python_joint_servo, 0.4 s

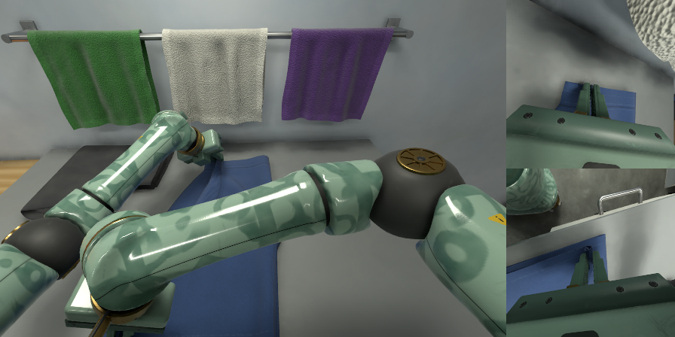R joints 104 -14 -98 96 103 -72 125, 322 215 850, -4 36 -93, -13 92 36, 10. L joints 74 18 -41 61 68 -74 55, 771 162 851, 59 -30 -75, 5 -91 41, 5. Torso joints 212. Base. Head 5 38. Camera 210 8 1258, 79 7 -62, 9 -100 0
right.servo_j([1.813, -0.245, -1.711, 1.681, 1.803, -1.261, 2.174])
right.gripper.move(0.010)
left.servo_j([1.287, 0.317, -0.713, 1.063, 1.185, -1.290, 0.963])
left.gripper.move(0.005)
torso.move(0.212)
base.move(0.000, 0.000, 0.000)
head.move(0.088, 0.662)

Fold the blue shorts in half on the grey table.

right.servo_j([1.811, -0.244, -1.710, 1.690, 1.792, -1.254, 2.182])
right.gripper.move(0.040)
left.servo_j([1.290, 0.317, -0.712, 1.063, 1.189, -1.294, 0.963])
left.gripper.move(0.040)
head.move(0.089, 0.663)
